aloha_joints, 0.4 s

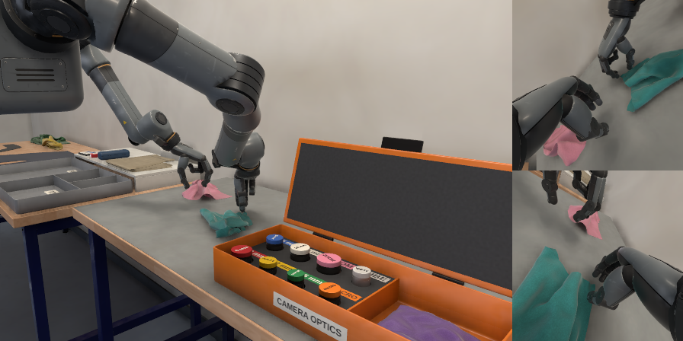R joints 58 32 -89 75 55 -23 20, 614 3 39, 3 2 -100, 62 78 3, 29, tips 17 24 124, 26 70 125, 6 70 125, -13 40 67. L joints 80 60 -128 100 -16 -19 125, 552 152 88, 5 -3 -100, -89 45 -6, 37, tips 17 -20 123, 26 -73 124, 6 -74 125, -13 -40 67. Torso joints 821. Camera -159 -885 397, 67 71 -21, 73 -68 0
[1.402, 1.045, -2.233, 1.739, -0.281, -0.339, 2.178, 0.39, 0.017, -0.020, 0.123, 0.026, -0.073, 0.124, 0.006, -0.074, 0.125, -0.013, -0.040, 0.067, 1.011, 0.561, -1.548, 1.308, 0.962, -0.394, 0.356, 0.31, 0.017, 0.024, 0.124, 0.026, 0.070, 0.125, 0.006, 0.070, 0.125, -0.013, 0.040, 0.067, 0.821]

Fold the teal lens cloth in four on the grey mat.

[1.402, 1.045, -2.233, 1.739, -0.282, -0.339, 2.178, 0.38, 0.017, -0.020, 0.123, 0.026, -0.074, 0.125, 0.006, -0.073, 0.124, -0.013, -0.040, 0.067, 0.988, 0.519, -1.556, 1.243, 0.960, -0.366, 0.338, 0.31, 0.017, 0.024, 0.124, 0.026, 0.070, 0.124, 0.006, 0.070, 0.125, -0.013, 0.040, 0.067, 0.821]
